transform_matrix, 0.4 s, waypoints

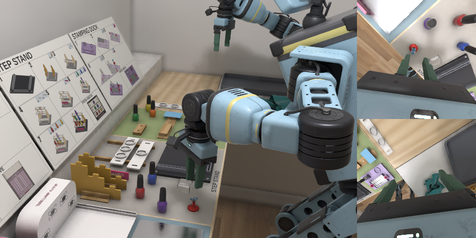R 527 -290 264, -1 0 -100, 0 -100 0, 110. L 271 480 84, 1 0 -100, 84 -54 1, 33. Base. Camera -77 1273 622, 42 -82 -39, -88 -47 5
right matrix: 1.000 -0.001 -0.006 0.527 -0.001 -1.000 0.002 -0.290 -0.006 -0.002 -1.000 0.264; gripper: 0.110
left matrix: 0.538 0.843 0.013 0.271 0.843 -0.538 -0.003 0.480 0.005 0.013 -1.000 0.084; gripper: 0.033
base: 0.000 0.000 0.000

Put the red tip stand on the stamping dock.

right matrix: 1.000 -0.001 -0.007 0.528 -0.001 -1.000 0.001 -0.290 -0.007 -0.001 -1.000 0.264
left matrix: 0.553 0.833 0.008 0.263 0.833 -0.553 0.001 0.487 0.006 0.006 -1.000 0.037
